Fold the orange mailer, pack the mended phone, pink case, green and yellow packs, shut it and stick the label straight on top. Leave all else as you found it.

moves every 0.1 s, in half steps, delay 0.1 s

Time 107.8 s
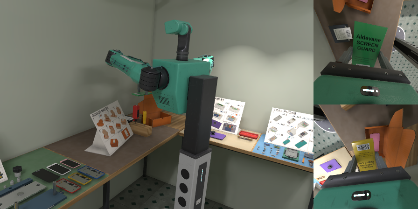C515 R521617807500600500428500569054e610544797 L481614771500600500572500431078e433539689

B512440485
B511443485
B511445485
B510450487
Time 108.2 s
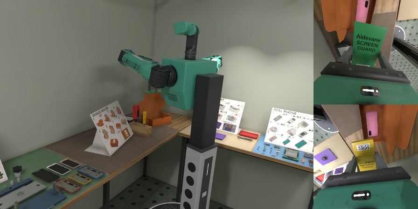C515 R546617833500600500432500573054e636543821 L504614799500600500568500427078e453539723

B508458489
B507466491
B505475494
B503484496
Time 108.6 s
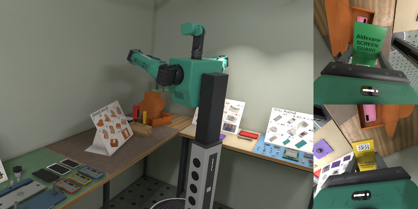C515 R559617845500600500433500575054e647543830 L516614813500600500566500425078e462539736

hold
hold
hold
hold
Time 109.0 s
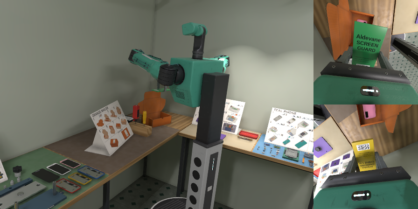C515 R561617847500600500434500575054e651543833 L518614815500600500566500425078e465539740

hold
hold
hold
hold
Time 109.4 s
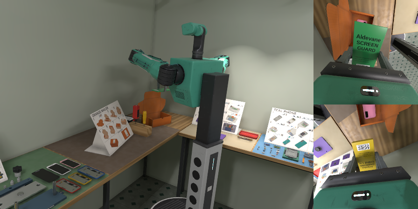C515 R561617847500600500434500575054e651544832 L519614815500600500566500425078e465539741

hold
hold
L495546507
L489594517
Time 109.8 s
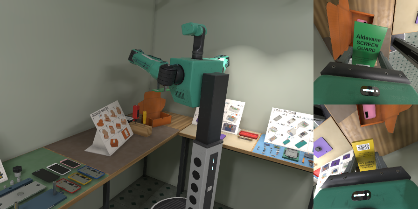C515 R561617847500600500434500575054e651543833 L517618816500600500566500425078e466541741

L488612519e518570520
L488610519e521566517
L488606519e526572516
L489606517e530578516
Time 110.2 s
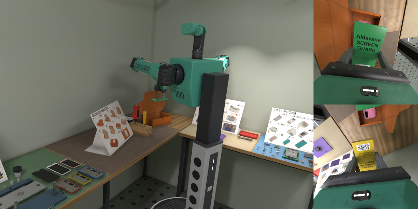C515 R561617847500600500434500575054e651543833 L515643821500600499566499425078e470557745

L490608513e531578510
L493610508e535576509
L497610503
L500606500504500501500
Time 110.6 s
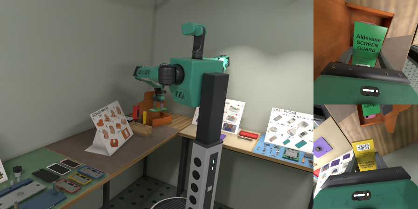C515 R561617847500600500434500575054e651543833 L513667824500600499566499425078e477573747

L501598496
L500582496
L500556496
L501534496500500500512e527526502
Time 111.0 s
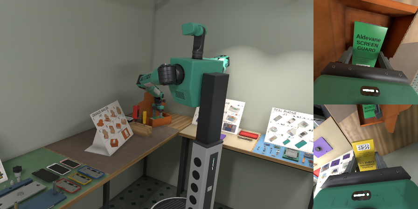C515 R561617847500600500434500575054e651543833 L513686823500600500566500425078e483587746

L499514497
hold
hold
L500492496
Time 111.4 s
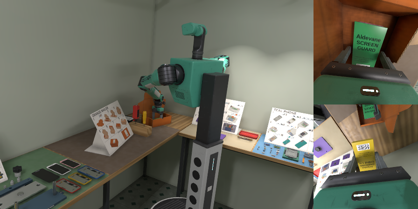C515 R561617847500600500434500575054e651544833 L513688823500600500566500425090e485588746

L500468496
R494504493 L501442498
R464540477 L501430498
R432576461 L497428492500500500491e474450501
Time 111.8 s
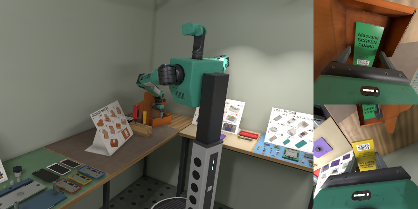C515 R559619846500600500434500575054e650544833 L513679824500600500566500425090e481583746

R415594454 L475416477e452436492
R413596453 L451404460500500500484e428426476
R416596452 L438400444e413422458
R418594451 L433402435498500499487e415426448
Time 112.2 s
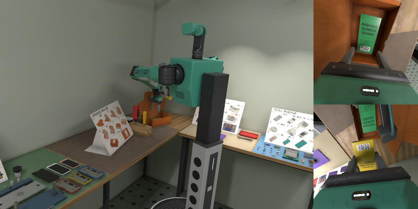C515 R539642837501600500434501575054e624550840 L505658817499600501566501425069e464564741

R418594451 L427400433e417432438
R417594453 L427402433498500499487e424436432
R417594453 L427404433e434436432
R421590454 L425400432498500499488e436438422
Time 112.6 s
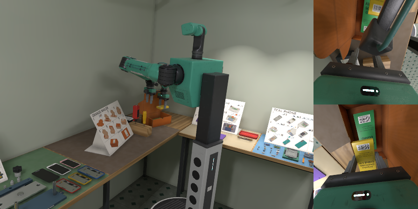C515 R523661828501600500434500575054e606559840 L491639804499600501566501425043e450552730

R451554472 L427400435e445442421
R485516490 L431408439e454450424
L460442459
hold
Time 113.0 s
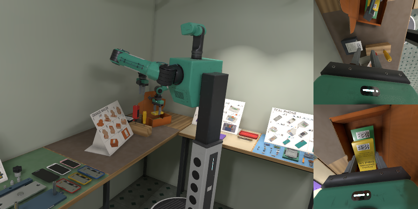C515 R514671823500600500434500575054e593567837 L475619791500600501566501425031e436537711

L500498500
L499500502
hold
hold
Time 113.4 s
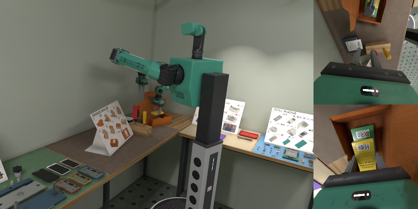C515 R514671824500600500434500575054e592567837 L475619792500600500566500425031e436537711

hold
R501494498 L500498496
L499498497
hold
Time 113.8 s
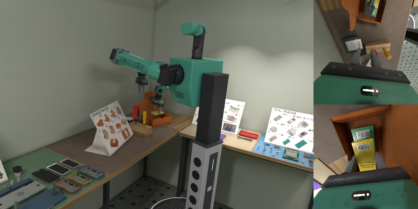C515 R514671824500600500434500575054e592567837 L475619791500600500566500425031e436537710

hold
hold
R501538498
R501574498
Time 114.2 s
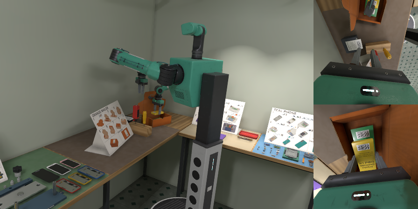C515 R514671824500600500434500575054e592567837 L475619791500600500566500425031e436537710

R501572496
R499548497500500500512e483530489
R501524496e483512493
Re494504498
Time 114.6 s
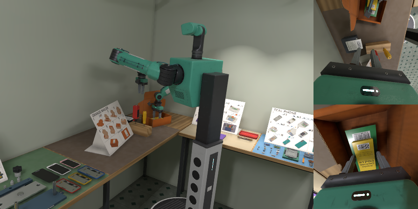C515 R514686824501600500434501575066e588576835 L474619791500600500566500425031e436537710

hold
R501488498
R501446498
R506402502499500502495
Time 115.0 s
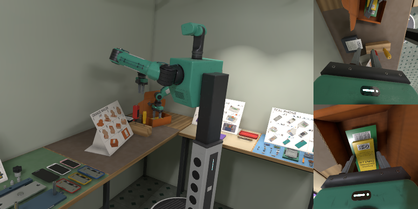C515 R514684824501600500434501575066e589576835 L475619791500600500566500425031e436537710

R524392520496500505500e554438521
R548404542493500508494 L505496504
R564414561489500511500 L522488549
R575420572487500512494 L540480597498500499500e559510585
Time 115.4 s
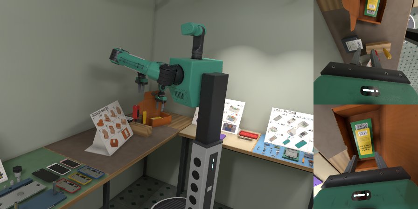C515 R523660832494600495434500575054e608562840 L476618795500600500566500425031e439538714

R579424578484500513500 L550476620e579512601
R573426578484500513494 L550476620e586518598
R551432578486500514500 L546478614501498498500e596522595
R523444580487500512494 L539484603
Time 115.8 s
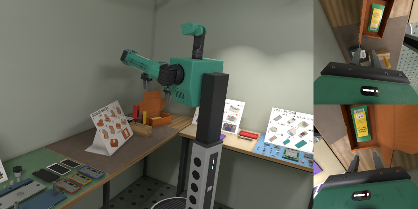C515 R538644850484597484434501575042e632557839 L487613822501600498566498425031e458540735

R476466585487500512500 L524514565
R443484587487500512500e432520508 L509542527
R452496552493500508500e437514508 L497534507
R479496515 L496510499
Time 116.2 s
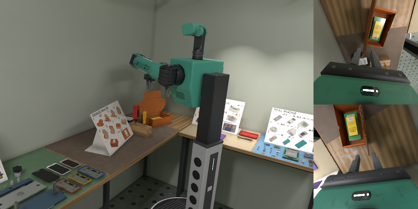C515 R532640866476594475433503575036e626559840 L491618832502600498567497425031e467546742

hold
hold
hold
hold
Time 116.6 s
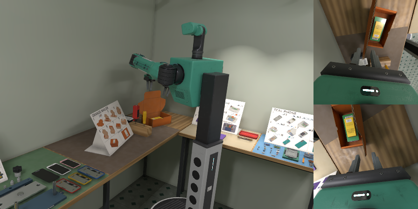C515 R532639867475594476433502575036e624559840 L491618831501600499567498425031e467546743

R494502498 L494502500
R494502498
hold
R501496496
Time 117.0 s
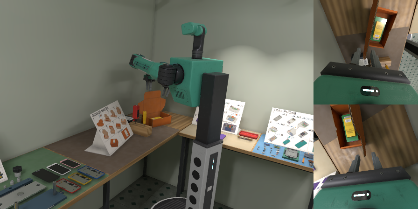C515 R530640867476594476433502575036e623560840 L490619832502600499567498426031e467547743

hold
hold
L501524496500500500495
L505550493498500499492
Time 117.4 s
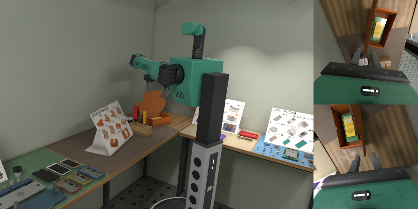C515 R531640867476594476433502575036e623560840 L490620832501600499567498426030e467548743

L505560491
L505554493500502500478e513532510
L502532494
hold
